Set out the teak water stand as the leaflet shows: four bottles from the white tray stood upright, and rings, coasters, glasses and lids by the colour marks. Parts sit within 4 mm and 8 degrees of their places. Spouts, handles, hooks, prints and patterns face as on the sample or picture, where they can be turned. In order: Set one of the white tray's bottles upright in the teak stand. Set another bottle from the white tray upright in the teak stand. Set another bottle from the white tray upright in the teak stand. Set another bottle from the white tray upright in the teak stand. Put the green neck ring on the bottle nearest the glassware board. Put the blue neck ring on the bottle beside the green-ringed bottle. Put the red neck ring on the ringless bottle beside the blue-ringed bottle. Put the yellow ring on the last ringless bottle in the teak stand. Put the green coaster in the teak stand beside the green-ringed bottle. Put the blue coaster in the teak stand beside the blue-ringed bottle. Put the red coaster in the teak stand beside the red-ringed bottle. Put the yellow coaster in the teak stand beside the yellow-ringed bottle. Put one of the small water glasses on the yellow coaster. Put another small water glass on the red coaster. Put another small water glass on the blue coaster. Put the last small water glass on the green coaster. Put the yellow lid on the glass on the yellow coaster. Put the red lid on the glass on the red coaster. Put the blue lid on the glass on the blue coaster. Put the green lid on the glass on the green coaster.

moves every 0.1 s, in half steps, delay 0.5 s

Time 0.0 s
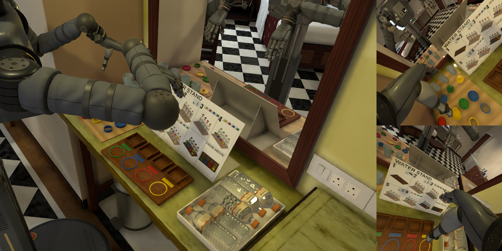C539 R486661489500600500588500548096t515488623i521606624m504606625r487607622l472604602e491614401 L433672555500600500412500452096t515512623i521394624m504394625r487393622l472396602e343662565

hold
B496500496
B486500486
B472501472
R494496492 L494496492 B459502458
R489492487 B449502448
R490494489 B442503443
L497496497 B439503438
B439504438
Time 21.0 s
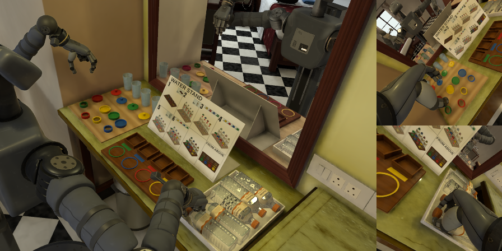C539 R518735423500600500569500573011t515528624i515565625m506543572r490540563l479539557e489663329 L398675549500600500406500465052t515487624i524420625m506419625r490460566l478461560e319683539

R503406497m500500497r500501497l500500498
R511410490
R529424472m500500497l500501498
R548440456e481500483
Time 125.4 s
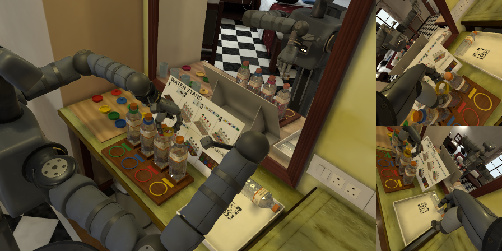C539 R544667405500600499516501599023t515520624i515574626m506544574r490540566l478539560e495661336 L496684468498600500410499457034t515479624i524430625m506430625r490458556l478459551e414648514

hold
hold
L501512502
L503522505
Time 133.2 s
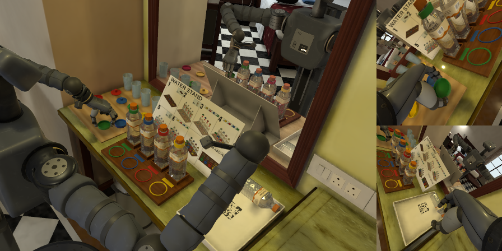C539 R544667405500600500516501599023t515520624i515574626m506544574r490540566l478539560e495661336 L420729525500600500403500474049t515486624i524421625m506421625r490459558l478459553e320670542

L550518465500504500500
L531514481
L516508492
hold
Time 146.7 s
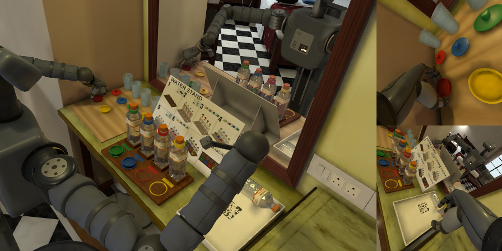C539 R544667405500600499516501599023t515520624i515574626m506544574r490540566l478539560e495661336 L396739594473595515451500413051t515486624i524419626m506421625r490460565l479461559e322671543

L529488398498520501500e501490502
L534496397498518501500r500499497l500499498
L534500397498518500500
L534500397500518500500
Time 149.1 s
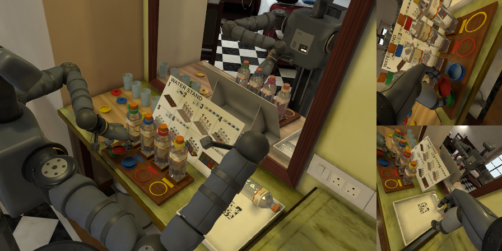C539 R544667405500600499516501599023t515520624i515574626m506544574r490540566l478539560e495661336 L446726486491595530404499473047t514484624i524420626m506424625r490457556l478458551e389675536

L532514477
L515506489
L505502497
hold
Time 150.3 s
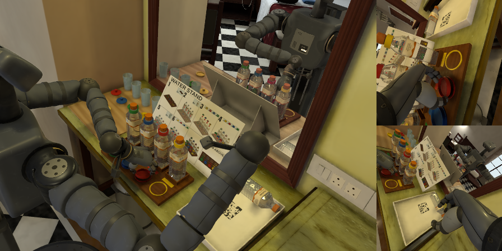C539 R544667405500600500516501599023t515520624i515574626m506544574r490540566l478539560e495661336 L471733464495595531401500486047t515484624i523419626m506424625r490457556l478458551e411680518

Lt500503500i500497500m500496500
Lt500504500i500496500m500495500
Lt500506500i500495500m500492500r500502504l501502503
Li500498500r500501504l500501503
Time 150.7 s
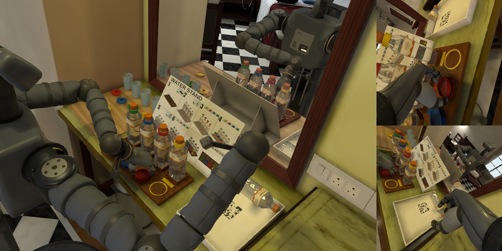C539 R544667405500600500516501599023t515520624i515574626m506544574r490540566l478539560e495661336 L471735465495595531401500486048t515485625i524419626m506424625r490457556l478458551e410680518

Lr500502507l500501504
L498496501t501501500i500501500l500501502
L495484503r500500504l501502504
L490468508498498500500r500500502l501501504
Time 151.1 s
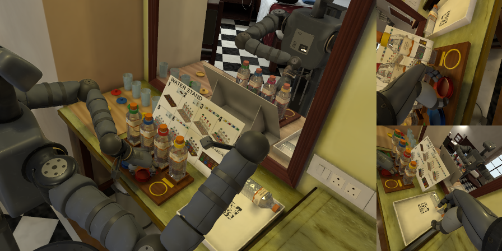C539 R544667405500600499516501599023t515520624i515574626m506544574r490540566l478539560e495661336 L471735465495595531401500486056t514488625i524415626m506420625r490457556l478458551e410681518

L470452521496494499500r500500502
L450440537494492499500e465466543
L437432546495490497500r500500501e452464554
L433430547495490497500
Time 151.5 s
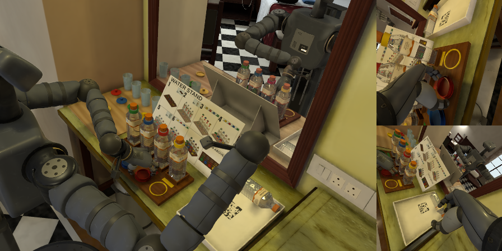C539 R544667405500600500516501599023t515520624i515574626m506544574r490540566l478539560e495661336 L471734465495595531401500487063t515492624i524414626m506414625r490460563l478460555e410681518

L432432549494490499500
L433434554494488499500t500501500m500499500
L434442560494488499500
L434450568492488498500e408476549
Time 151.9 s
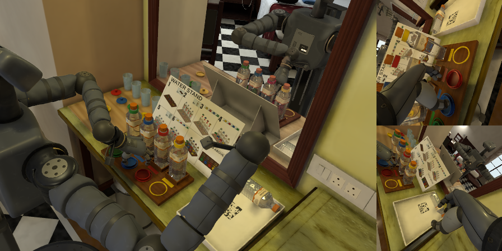C539 R544667405500600500516500599023t515520624i515574626m506544574r490540566l478539560e495661336 L463723470496596528402501482063t515492624i524414626m506414625r490459565l478461559e406676524

L436460577492488500500
L437470581494488501500i500499500
L440480586494488499500
L445490591495490497500
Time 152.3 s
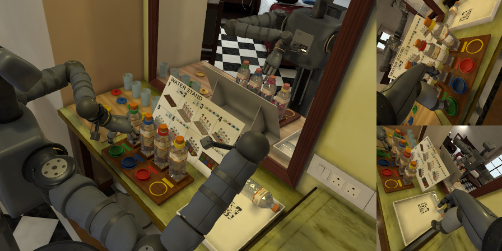C539 R544667405500600500516500599023t515520624i515574626m506544574r490540566l478539560e495661336 L449709481496597523403502474063t515492624i524414626m506414625r490459566l478461559e393670535

L446498594494490499500
L450504595492488498500
L454514596492488498500e371504487
L458522597495488497500e388502477
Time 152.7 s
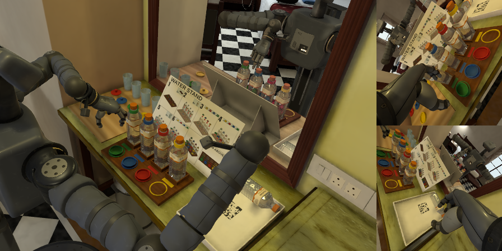C539 R544667405500600500516500599023t515520624i515574626m506544574r490540566l478539560e495661336 L435701497496598517406502466064t515493624i524414626m506413625r490459566l478461559e371667545

L464530596495490497500e401506474
L468538595494490499500e422504475
L475546593494488499500
L480552590495488497500
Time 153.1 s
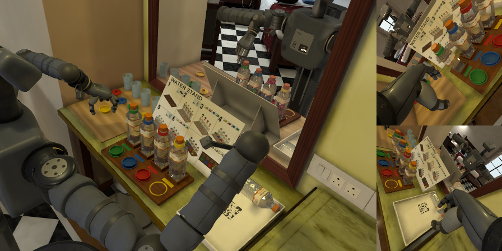C539 R544667405500600500516500599023t515520624i515574626m506544574r490540566l478539560e495661336 L424701517496599511409502458065t515493624i524413626m506413625r490459566l478461559e341669547

L484558589495490497500
L485560587495490497500
L487560585495490497500
L488558583497492497500
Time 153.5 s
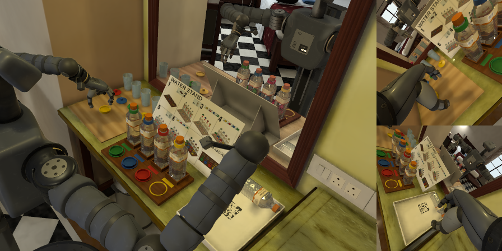C539 R544667405500600500516501599023t515520624i515574626m506544574r490540566l478539560e495661336 L416708538497600507413501451065t515493624i524413626m506413625r490459566l478461559e319670542

L489550569
L490538551500498500500
L495522530
L499510514
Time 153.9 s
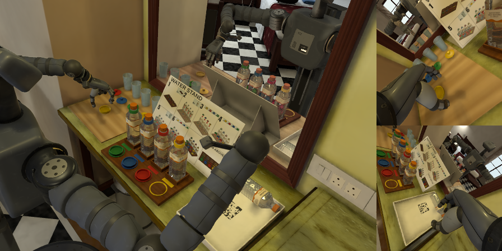C539 R544667405500600500516500599023t515520624i515574626m506544574r490540566l478539560e495661336 L413721557499600502417500444065t515493624i524413626m506413625r490459566l478461559e313672539

hold
hold
hold
hold
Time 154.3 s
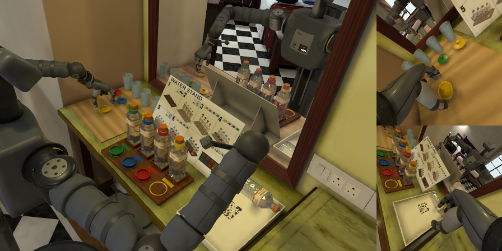C539 R544667405500600499516501599023t515520624i515574626m506544574r490540566l478539560e495661336 L411731570499600500419499442065t515493624i524413626m506413625r490459566l478461559e313674538

L500514500
L500530500
L500536500
L500532500t500496500i500503500m500504500
L498520500t500495500i500510500m500505500
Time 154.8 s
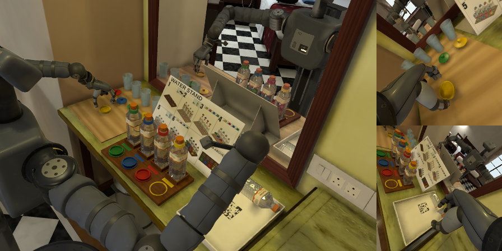C539 R544667405500600499516501599023t515520624i515574626m506544574r490540566l478539560e495661336 L411731571500600500419500442065t515493624i524413626m506413625r490459566l478461559e313675539

L498510500m500505500
Lt500496500i500505500m500505500
Lt500496500m500505500
Li500502500m500501500
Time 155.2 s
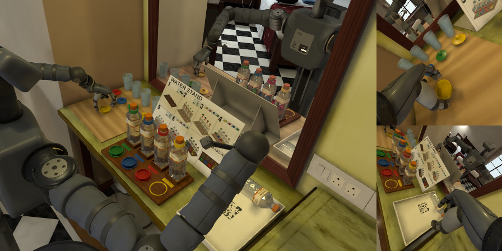C539 R544667405500600499516501599023t515520624i515574626m506544574r490540566l478539560e495661336 L411737571500600500419500442064t515493624i524413626m506413625r490459566l478461559e313676539

Lt500492499i500505499m500502499r500500498l501500498
L500498500t501488499i499508499m500503499r500500497
L500484500m500504499l501500497
L499464498500502500500t501487499i499510499m500506499r500500497
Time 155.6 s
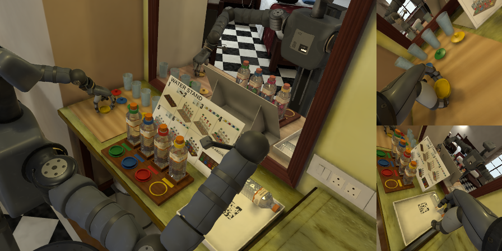C539 R544667405500600500516501599023t515520624i515574626m506544574r490540566l478539560e495661336 L411739571500600500419500442053t515489625i524421626m506420625r490459566l478461559e314677539

L496436491500504500500r500500497l501500498
L496414483500506500500l500500498
L496402476500508500500t501486498r500500497l500500498
L498402467500510500500e488470497
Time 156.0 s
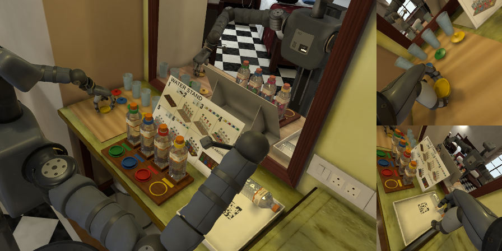C539 R544667405500600499516501599023t515520624i515574626m506544574r490540566l478539560e495661336 L411739571499600500419500442050t515487624i524422625m506421625r490459563l479461557e314677539

L503416445498510500500r500499497l500499498
L508434426498508500500
L514456411500508502500
L518474401500508502500r500499498l500499499
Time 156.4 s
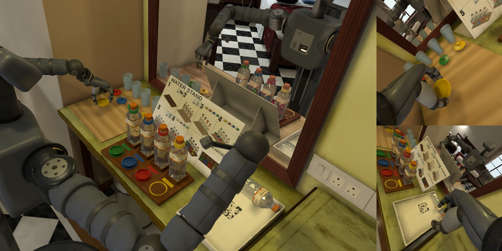C539 R544667405500600499516501599023t515520624i515574626m506544574r490540566l478539560e495661336 L410724569500600501417500444049t515487625i524423625m506422625r490460561l479461555e311674538

L521486398500508500500
L523494399500508500500
L525496397498508500500
L529496398498508500500e560502523
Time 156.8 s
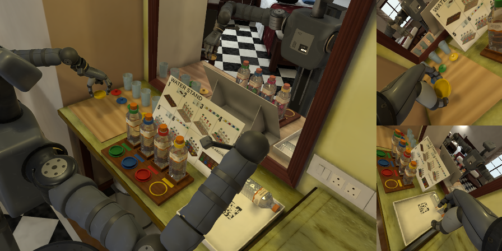C539 R544667405500600499516501599023t515520624i515574626m506544574r490540566l478539560e495661336 L411707556500600500413500450049t515487624i524423626m506422625r490459558l478460552e309669537

L536498402500508500500e578502527
L544498404500508500500e596502528
L552498408498508501500
L557498411498510501500
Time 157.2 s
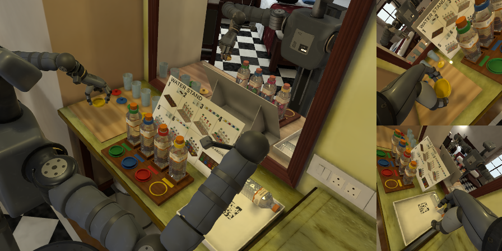C539 R544667405500600499516501599023t515520624i515574626m506544574r490540566l478539560e495661336 L415705534500600501411500455049t515487624i524423626m506422625r490458556l478459552e314669540

L564498417500508500500
L569496420500508500500t502486499r500499499l500499499
L571498423500508500500
L572498425500508500500e619494476
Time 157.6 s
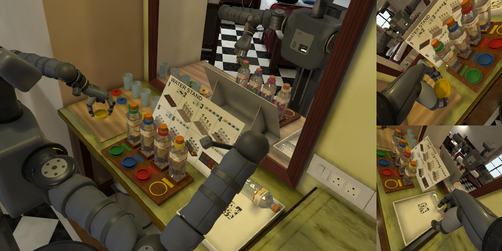C539 R544667405500600499516501599023t515520624i515574626m506544574r490540566l478539560e495661336 L424704512500600501408500461049t515487624i524423626m506422625r490458556l478459552e331670545

L572498425500508498500e613492466
L572496423499508498500e608488456
L572496423498508500500
L572498425500508500500
